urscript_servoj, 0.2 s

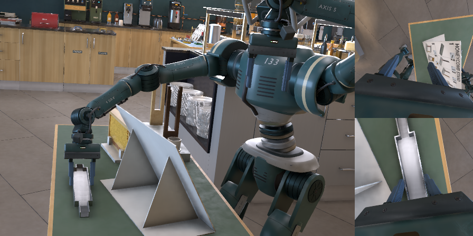R joints 76 22 -104 39 -60 55 -64, 636 -187 25, 14 38 -91, 94 -34 1, 52. L joints -22 127 50 108 130 -98 -86, 360 273 427, -1 0 -100, 76 -65 -1, 76. Torso joints 426. Base. Camera 1153 999 598, -57 -78 -26, -82 57 9
servoj([1.3304, 0.3900, -1.8221, 0.6862, -1.0440, 0.9573, -1.1221]) # right
rq_move(135) # right
servoj([-0.3812, 2.2243, 0.8654, 1.8845, 2.2703, -1.7063, -1.5086]) # left
rq_move(79) # left
set_torso([0.426])
set_base([0.000, 0.000, 0.0000])

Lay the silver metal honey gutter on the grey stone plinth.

servoj([1.3299, 0.3898, -1.8211, 0.6833, -1.0434, 0.9589, -1.1244]) # right
rq_move(159) # right
set_base([0.000, 0.000, -0.0001])
